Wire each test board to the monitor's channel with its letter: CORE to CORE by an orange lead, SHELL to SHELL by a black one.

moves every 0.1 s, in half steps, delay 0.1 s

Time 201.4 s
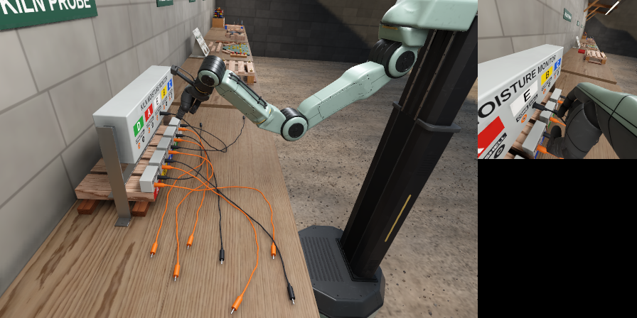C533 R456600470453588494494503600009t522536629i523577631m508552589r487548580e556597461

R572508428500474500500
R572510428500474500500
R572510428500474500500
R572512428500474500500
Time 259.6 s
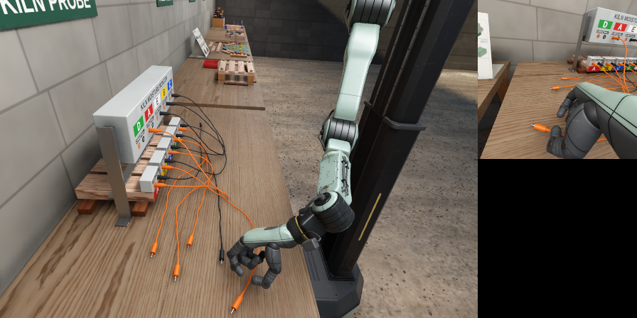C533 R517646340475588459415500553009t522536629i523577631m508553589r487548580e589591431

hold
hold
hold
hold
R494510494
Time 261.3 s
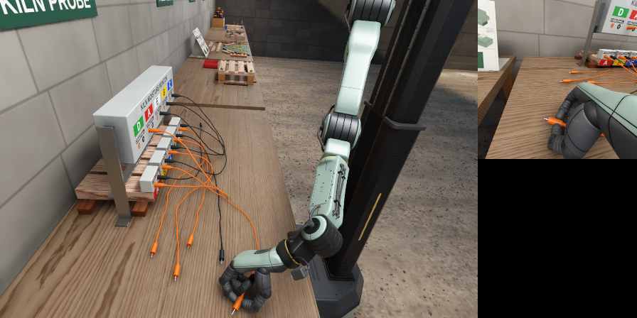C533 R512658332476587458413500550002t523540629i524569631m508553589r487548580e583583420

Rt501508495i502491494m500500496r500500496
Rt501513494i503488493
Ri502489494m500500496r500500496
Ri501489495m500500496r500500497
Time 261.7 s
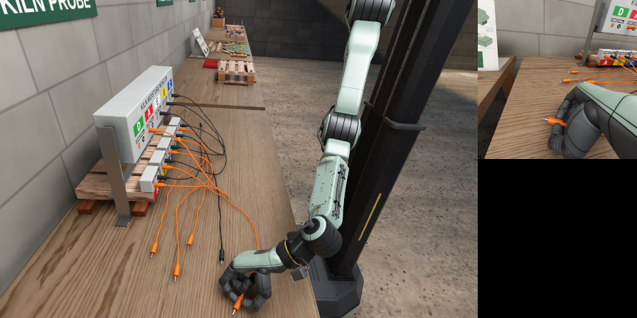C533 R512659332476587458413500550000t523541627i526567629m508553586r487548576e583583420

R500498500m500500496r500500497
R498494500t501510496i502490496m500500496r500500497
R500482504t501509496i502492496m500500496r500501497
R500468510500502500500t500505498i501496498m500500496r500501497
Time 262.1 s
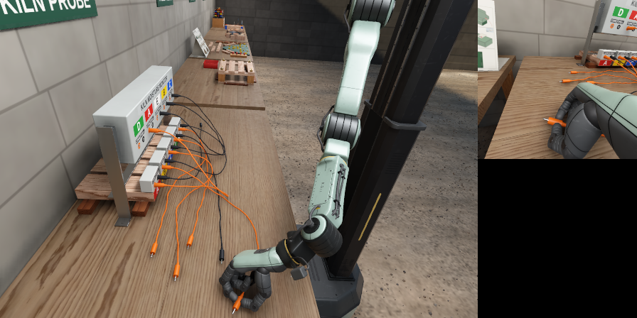C533 R512658332476587458413500550000t523541628i525567630m508553581r487548572e583583421

R497456524502506502500t500504498i500497498m500500497r500501497
R493448540502510504500i500496498m500501497r500501497
R488448560504516504500r500501498
R484450576504518506500t501506498i501495497r500502499
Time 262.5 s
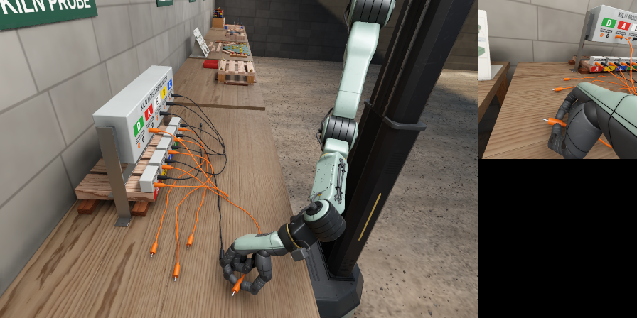C533 R511648339472588461416498555001t522541628i525568630m508553576r487550569e585588427

R480452584504520506500i501494497r500502499
R474452587504520506500t501508497i501493496
R470452585506520506500t501509496i501492496
R466454585506520504500i502491496
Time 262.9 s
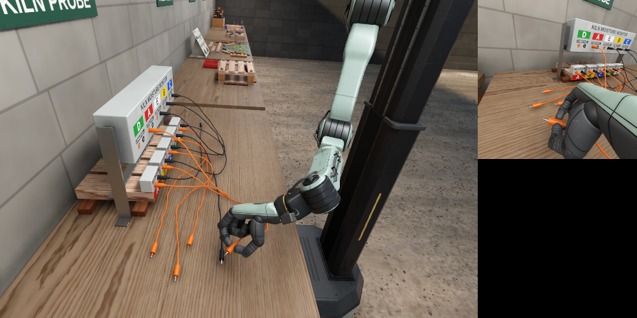C533 R506637358463587467425493566000t522541628i525567630m508554576r487552567e587594437

R464456583504518504500
R462458585504518504500t502510495i502490495
R462458583506518504500
R462458583506516504500
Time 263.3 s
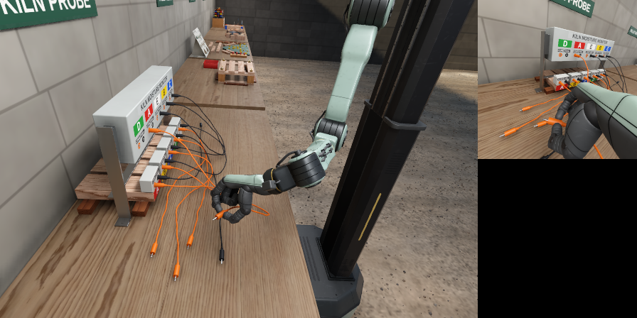C533 R498627377457587475435490575000t523541628i525567630m508554576r487552567e586597444

R460460583504516504500
R460460585504518504500
R460460585506518502500
R458462585506516502500
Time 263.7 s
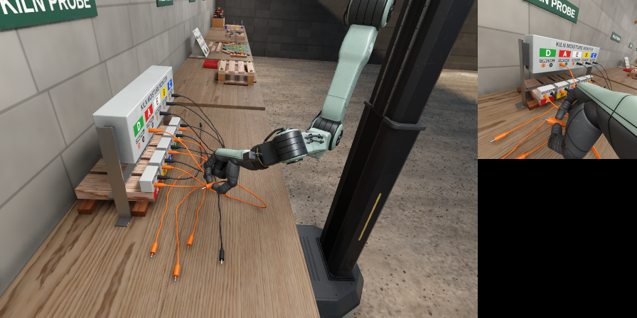C533 R490618396453587483445486582000t523541628i525567630m508554576r487552567e584599449

R458464585504516502500
R460466587504518502500
R460468585504516502500
R460470585504516502500
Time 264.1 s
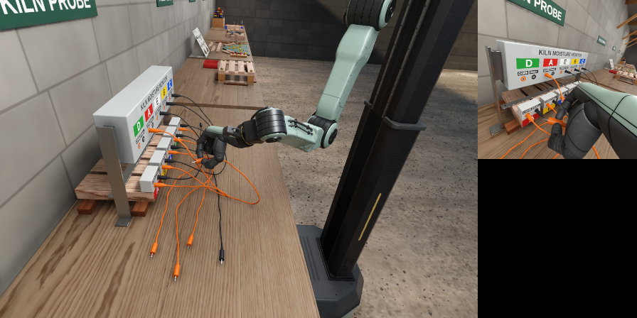C533 R480610415451587492456483588000t523541628i525567630m508554576r487552567e581599453

R462472585504518502500t501509496i501492496
R462472585504516502500t501510496i502491496
R462474587504516502500i502490495
R462476589504518502500i502491496
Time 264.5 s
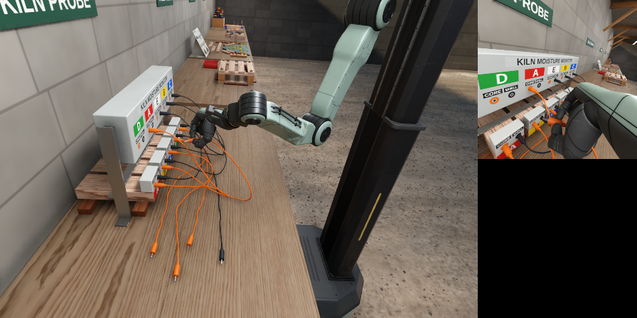C533 R472604435449586499466481592000t523541628i525567631m508554576r487552567e576599457

R464480589504518502500i501490495
R464482589504516502500t501509496i501492496
R464486591504516500500t501510495i501491495
R466488593504518500500t502511495
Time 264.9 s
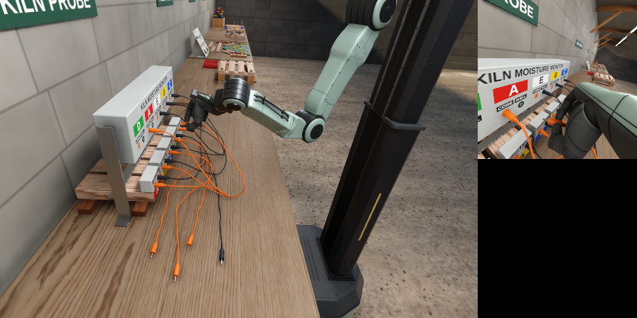C533 R463600455449586508478479595000t523541629i525567631m508554576r487552567e570597460

R467492595504520500500
R469496595502520500500
R469500595502518502500
R472504593504518502500
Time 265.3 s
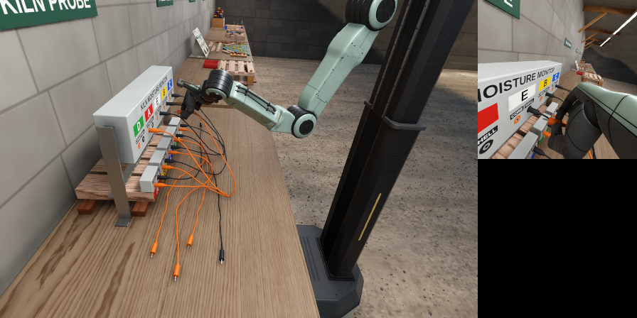C533 R456598477451586516492477597000t523541629i525567631m508554576r487552567e564595465

R472510583504518500500
R470514567502514500500
R469516543502508500500
R473516523502506500500
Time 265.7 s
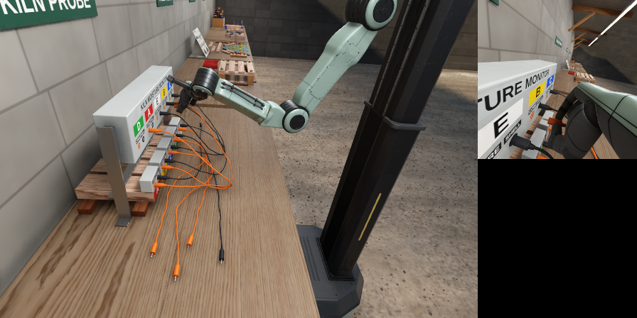C533 R450601494454586523503476597000t523541629i525567631m508554576r487552567e558593470

R480512509
R488508502t501509496i502492496
R494504500t501506497i501495497
Rt501505498i501496498
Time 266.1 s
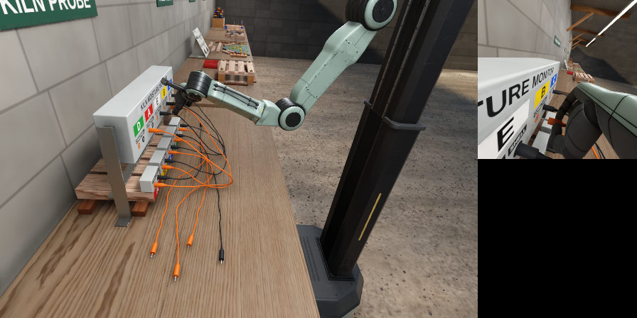C533 R446604496454585525505475597000t523541629i525567631m508554576r487552567e554591470

hold
hold
hold
hold
hold
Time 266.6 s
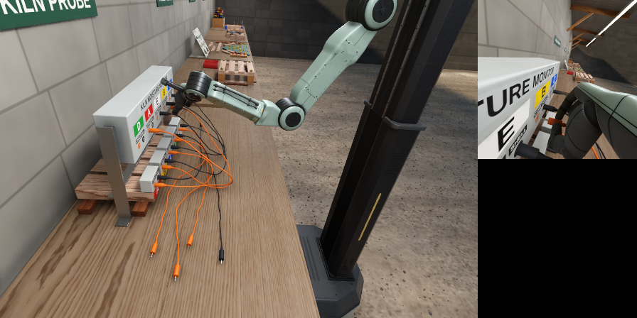C533 R446604496454585525505475597001t523541629i525567631m508554576r487552567e554591470

hold
R496500498498500502500i501494497
R492500496496502502500t501507497
R490500496498502502500i501493496
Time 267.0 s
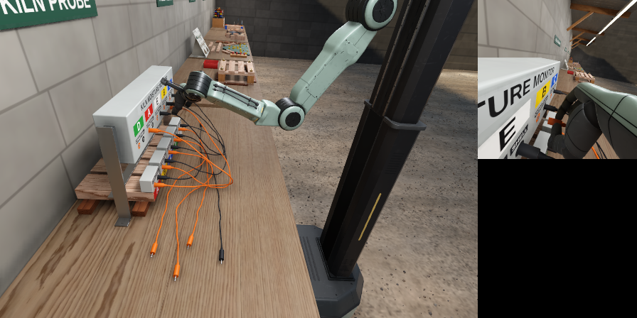C533 R445604496453585524506476597001t523541629i525567631m508554576r487552567e554591470

R488500498
R486500500
R488498502
R492500500
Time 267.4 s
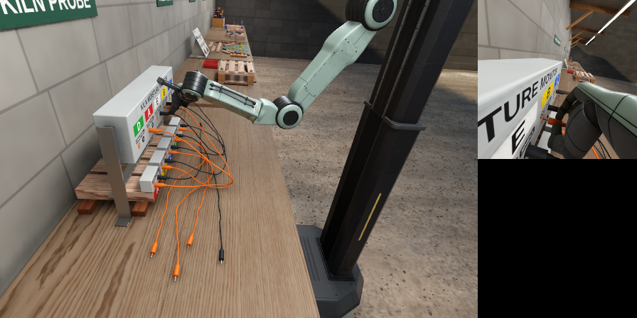C533 R442604496453585524506476597000t523541629i525567631m508554576r487552567e552590470

R498500500
hold
hold
hold
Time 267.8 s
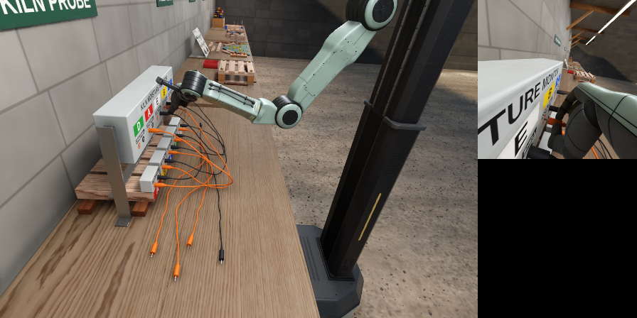C533 R442604496453585524506476597000t523541629i525567631m508554576r487552567e551589470

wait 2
R498500500t502510495i502491495
Rt502512495i502489494
R496498500i502488494
hold
Rt502515493i503486492
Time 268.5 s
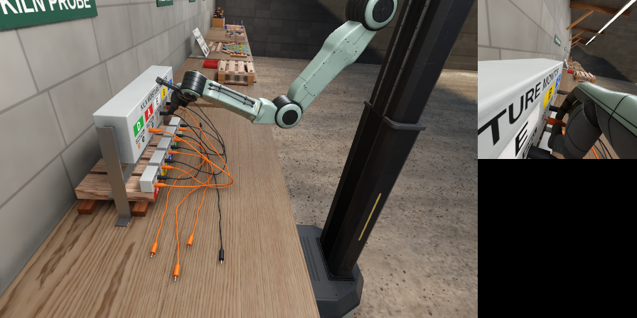C533 R442603496453585524506476597000t523541629i525567631m508554576r487552567e551589470

Rt503518491i504484490
R494500500t503520489i504482488
R492500500t504522488i505480487
R490500500t504524486i505478485
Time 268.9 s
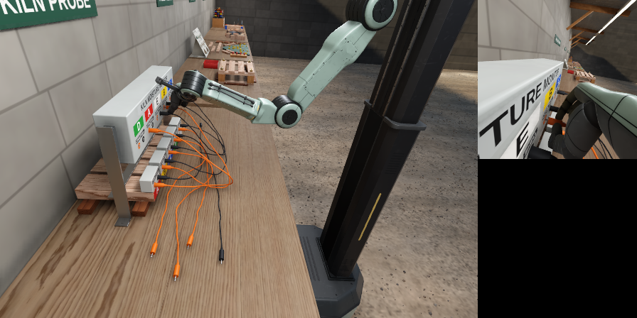C533 R441603496453585524506476597000t523541629i525567631m508554576r487552567e550589470

R490500500t504525485i505477484
hold
hold
hold
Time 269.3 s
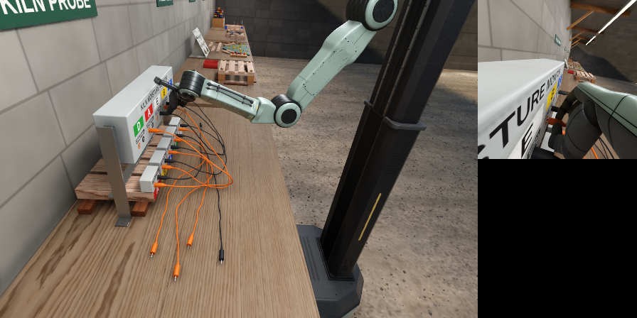C533 R440603496453585524506476597000t522542629i525567631m508554576r487552567e549588470

hold
hold
hold
hold
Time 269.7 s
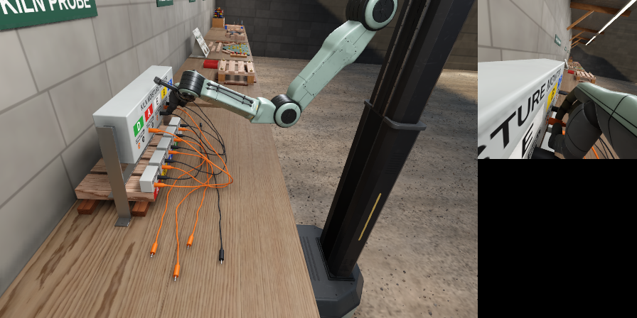C533 R440603496453585524506476597000t522542629i525567631m508554576r487552567e549588470

hold
hold
Rt503515493i503486492
R494500502t500501499i500498499
Rt500499500i500501500
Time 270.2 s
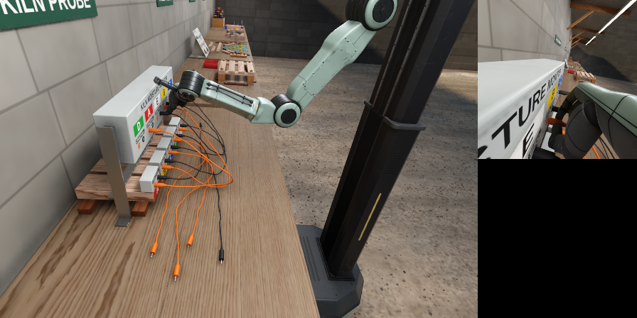C533 R440603496453585524506476597000t522542629i524567631m508554576r487552567e549588470

R498502500
R510504500t501499500i500501500
R522506501t501505499i501496498m500499513r500496512
R528506501t501512495i502489494m500499510r500497509
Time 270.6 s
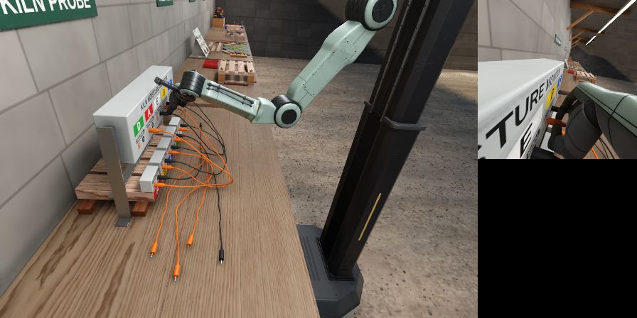C533 R441604496453585524506476597002t523540629i524569631m508554576r487552568e550589470

R526506501m500500503r500499503
R516504500t501512494i502489494m500500496r500500497
R504502500r500500497
R498500500t501511495i502490495m500500496r500501497
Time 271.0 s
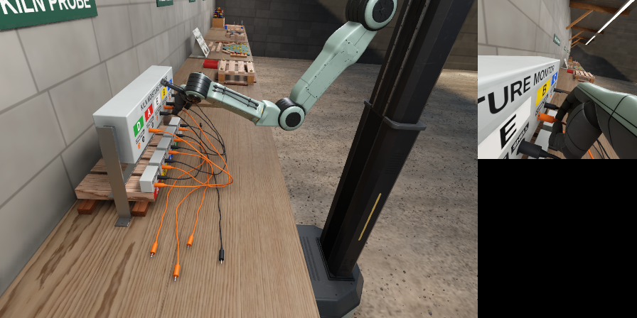C533 R445605496453585524506477597000t523545627i525564629m508553582r487549573e554591470

Rt501510496i502491496r500501497
R492496500t501508497i502492497m500500496r500501497
R486496500t501509496i501492496m500501497r500501497
R482498498t501510495i501490495
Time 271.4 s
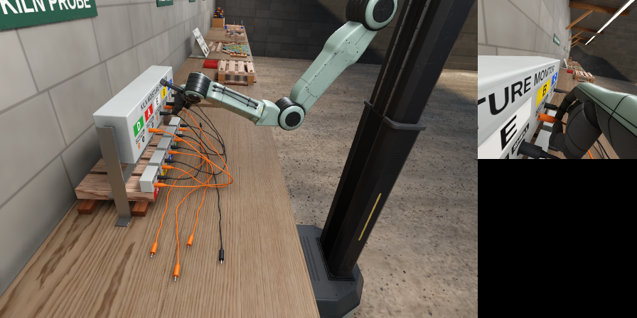C533 R445605496453585524507476597000t522545628i526565630m508553578r487550570e554591470

R480500495t501512494i501488493r500501498
R478502495t503514493i503486492
R474500493t502516492i501484491
R466498493
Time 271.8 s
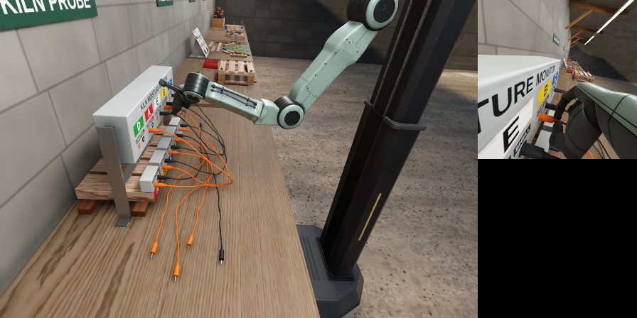C533 R444605496453585524507476597000t522546627i527565630m508554576r487551567e552590470

R468500495t504516492i503484491r500500501
Ri503483490m500500501
Rt507516492i504483489
R472500495t507517491i504482489
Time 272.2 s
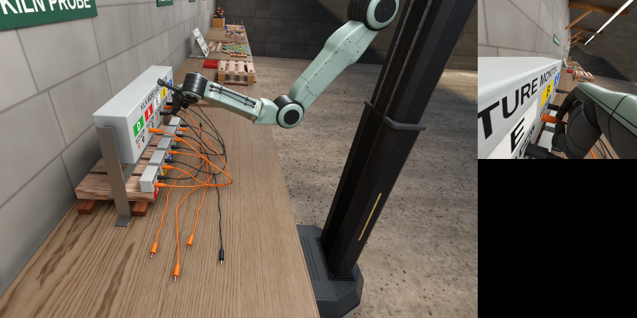C533 R443605496453585524508476597000t518547627i525565630m508554577r487551568e551589470

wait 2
Rt507518491i504481488m500500499
hold
R476500495t507516492i504483490m500500501
R482498496t505506497i501494495m500499506r500498504
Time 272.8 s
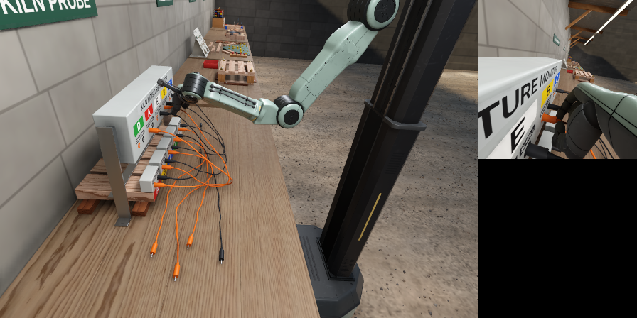C533 R443605496453585524508476597000t518547626i525565630m508554576r487551568e551589470

R490498498t504494501i499507499m500498509r500499506
R496500500t504489503i499511501m500499507r500497509
R502496500t503488503i498511501r500498508
R508494500t502491502i499508501m499500503r500499505
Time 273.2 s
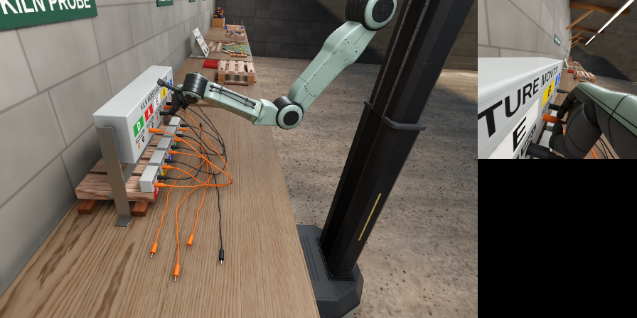C533 R442605496452585524506477597004t522540628i524573630m508552585r487549576e552590470

R508490500t501497500i500502500m499500505
R508490500t500499500i500499500
R512488494500498500500t499501500
R518484486500494498500
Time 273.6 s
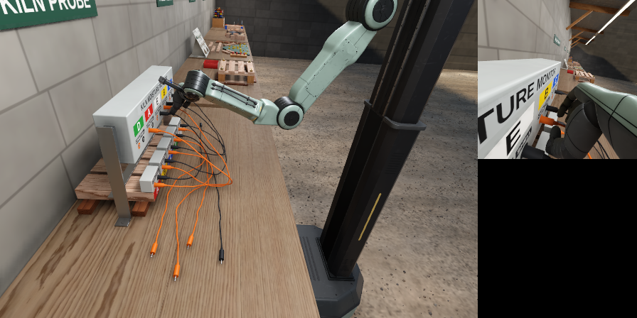C533 R444603496453585524506477597011t523535629i523577630m508552589r487548579e552590470

R531486473498488498500
R541490455498480498500t500501500
R550498435498474498500
R554506421496468496500
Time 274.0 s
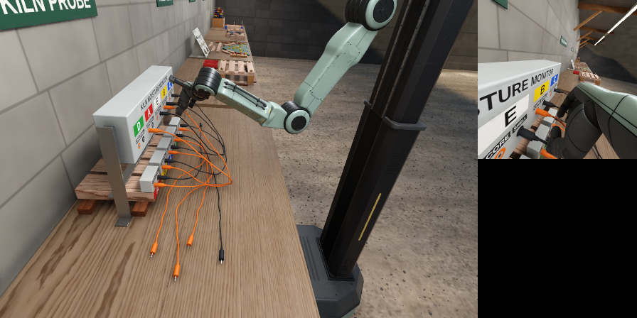C533 R451600487452586517494478597010t522536629i523577630m508552590r487548579e559594469

R554514413496464496500
R554518413496464496500
R554522413494464496500
R554524413494462496500
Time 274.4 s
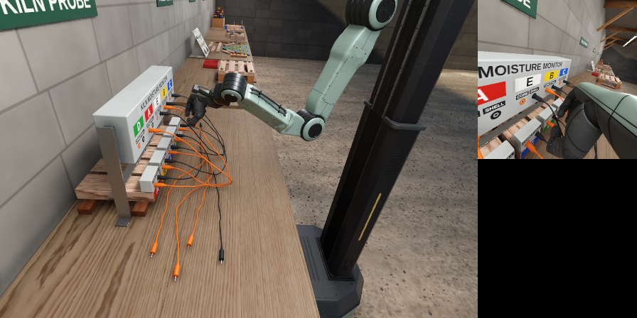C533 R464603468452588502468481593009t522536629i523577630m508552590r487548579e574600469

R552528413494462496500
R550532413494464494500
R548534411494464494500
R544536411494462496500
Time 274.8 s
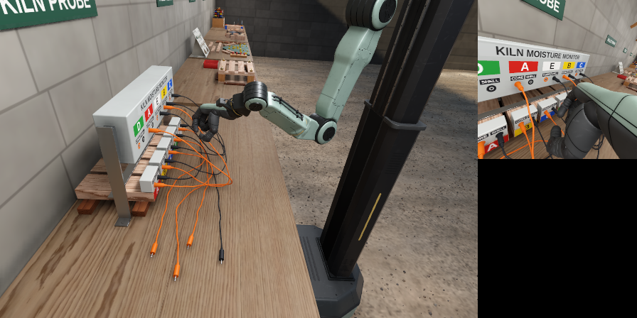C533 R475610448457589486443485581009t522536629i523577630m508552590r487548579e586604471

R544538411494462496500
R542540411494462496500
R540544411494464496500
R536546411494464496500
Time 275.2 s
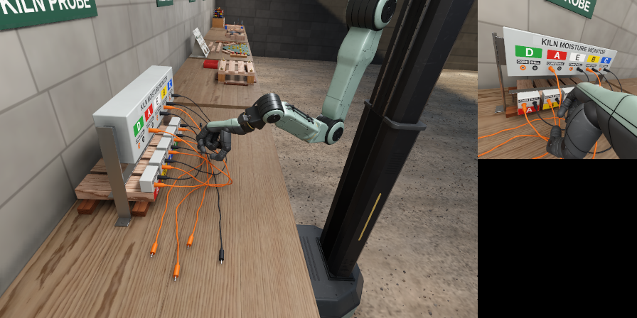C533 R485618428465589472422489562009t522536629i523577630m508552590r487548579e595605474

R534546411494462496500
R532548411494462494500
R528548411494462496500
R524550409494462496500
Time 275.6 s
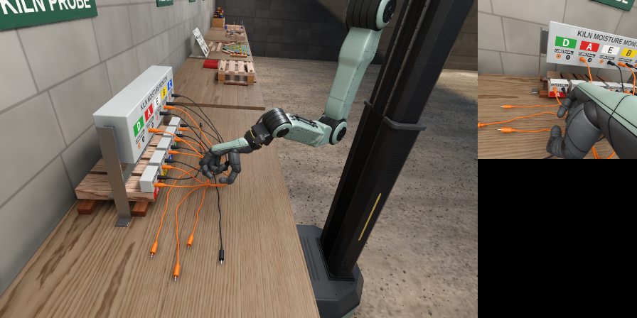C533 R494628407478589461408494539009t522536629i523577630m508552590r487548579e598606475

R520552409494464496500
R516550410494464496500
R512548414494464496500
R510544422496468496500
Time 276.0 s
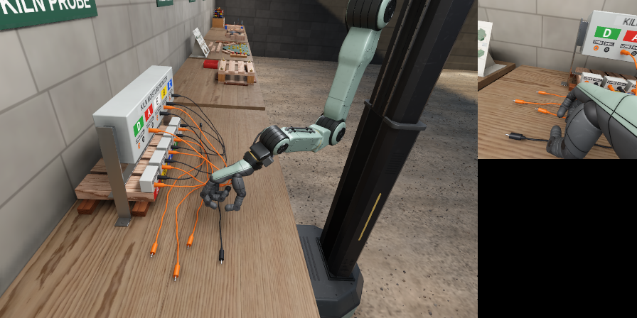C533 R499639387492588454401497512009t522536629i523577630m508552590r487548579e596605472

R506534438496476496500
R503524458496484498500
R501512478498490500500
R498504492498496500500
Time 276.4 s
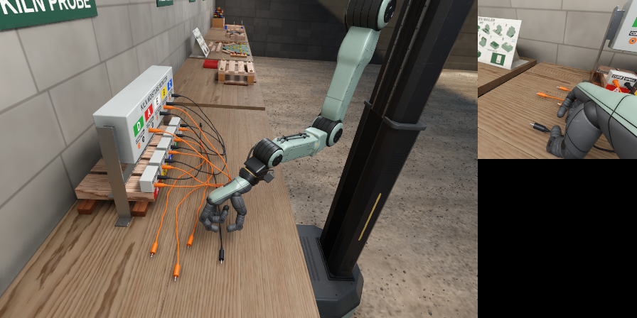C533 R501646375502588452400500495009t522536629i523577630m508552590r487548579e592604468

hold
hold
hold
hold
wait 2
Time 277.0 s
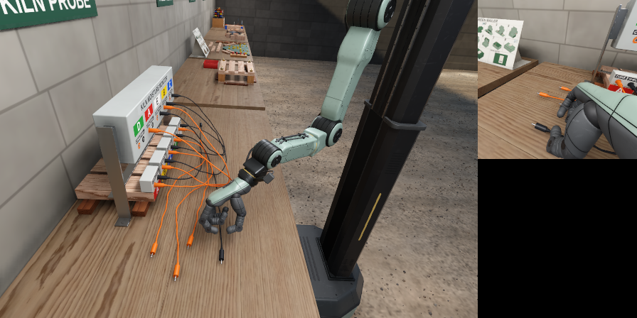C533 R501646374502587451400500494009t522536629i523577630m508552590r487548579e591604467

R500510490
R501522480500502500500
R501534466500504500500
R501542460500504498500
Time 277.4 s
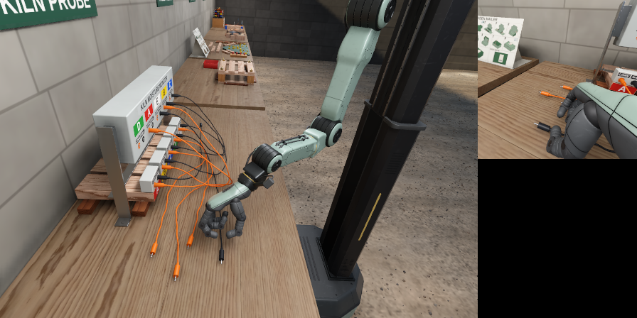C533 R500649371502587451400500495009t522536629i523577630m508552590r487548579e591604466

R501540468500504500500
R502534482t500501500i500498500
R502524494t500504500i501495500
R500512500500500500500
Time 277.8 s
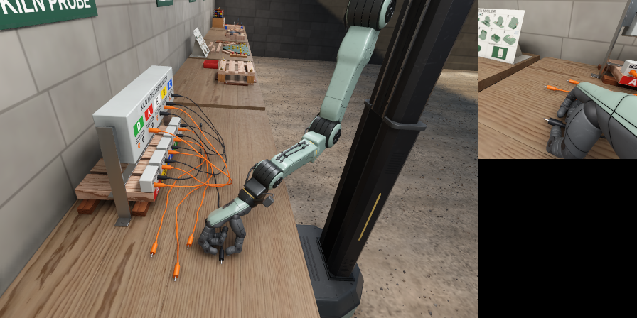C533 R501658365501587451400500497009t522536629i523576630m508552590r487548579e588603462

R500504500i501495500
Rt499502500i500495500
R498504500i500495500
Rt499502500i500495500
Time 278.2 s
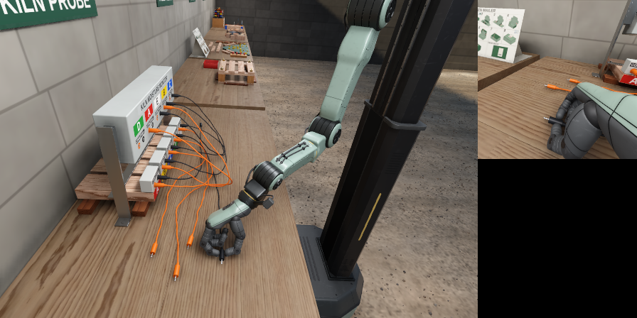C533 R501658365501587451400500497002t523540629i524570631m508552590r487548579e588603461

Rt500501499i501498499m500500499
Rt500506497i501494496m500500497r500500497
Rt501511494i502490493m500500496r500500496
Rt501512494i502489493m500500496
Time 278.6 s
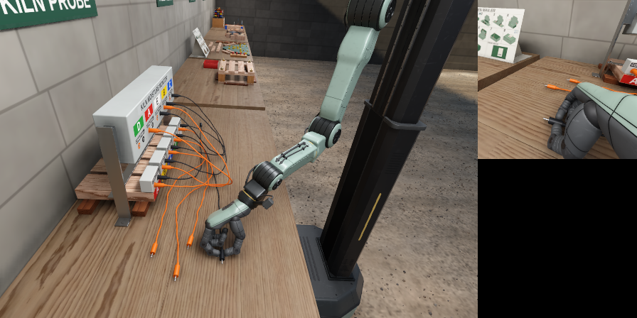C533 R501659365501587451400500497000t523540628i525568630m508552588r487548578e588603461

Rt501513495i502489495m500500496r500500497
R500498502t501512495m501500496r500500497
R500494502t501511496i502490496m501500496r500500497
R500482502500502500500t501509496i502492496m500500496r500501497
